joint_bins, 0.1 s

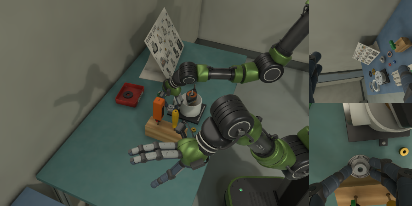R joints -4 15 79 -20 -60 -147, 626 -211 932, -1 1 -100, -91 40 1, 29, tips 0 -23 145, 12 23 147, -12 23 147. L joints 15 30 111 0 -109 0, 717 391 1312, 92 25 -32, -31 -8 -95, 126, tips 0 75 145, 12 -74 147, -12 -74 147. Torso joints 777. Base. Camera 696 751 1888, 1 -72 -70, -100 -1 0

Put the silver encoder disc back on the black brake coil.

132 122 146 132 117 121 28 128 128 128 128 128 128 128 128 128 128 128 128 128 128 128 255 128 128 128 128 128 128 128 128 128 128 128 128 128
